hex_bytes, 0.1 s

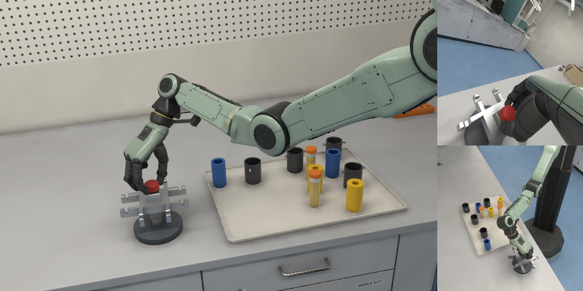R -226 633 1015, 0 100 0, -77 0 -64, 31, tips 19 31 148, 31 81 149, 8 80 149, -13 49 77. Base. Camera 1686, -3 46 89, 100 7 0

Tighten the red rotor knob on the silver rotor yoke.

800800800803803938DEE8008008008008008008008008008008017E9800800800
